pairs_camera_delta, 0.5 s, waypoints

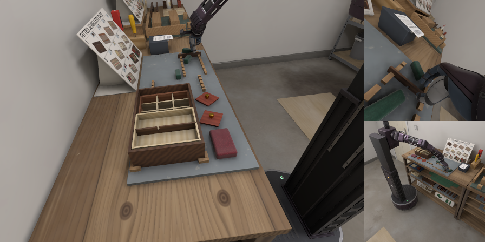R 64 -387 1015, 7 71 70, -10 -69 71, 22, tips 12 22 105, 20 56 106, 5 57 105, -8 34 56, -18 33 50. Base. Camera 1319, -7 -73 -68

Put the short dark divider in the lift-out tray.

position x=+1 y=+11 z=+10 rotation rx=+0.1 ry=+0.0 rz=+0.0 grip=-16 thumb thumb_x=+0 thumb_y=+9 thumb_z=+0 index index_x=+0 index_y=-11 index_z=+0 middle middle_x=+0 middle_y=-7 middle_z=+0 ring ring_x=+0 ring_y=+0 ring_z=-1 little little_x=+0 little_y=+0 little_z=+0 | base forward=+0 left=+0 turn_left=+0.0
